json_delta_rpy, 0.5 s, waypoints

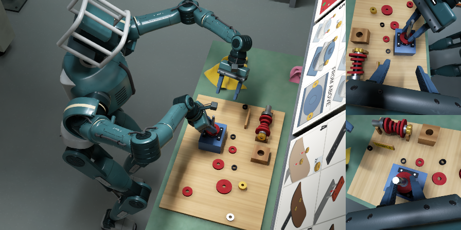R 477 -63 975, 50 20 -85, 37 -93 0, 31. L 522 56 1039, -18 -51 -84, -95 32 1, 62. Base. Camera 558 -1147 2521, -13 58 -80, 99 16 -4

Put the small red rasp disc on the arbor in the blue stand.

{"right": {"position": {"x": -39.4, "y": -86.1, "z": -1.4}, "rotation": {"roll": 0.0, "pitch": -0.2, "yaw": 3.8}, "grip": 0.45}, "left": {"position": {"x": -0.3, "y": -0.1, "z": 0.2}}}
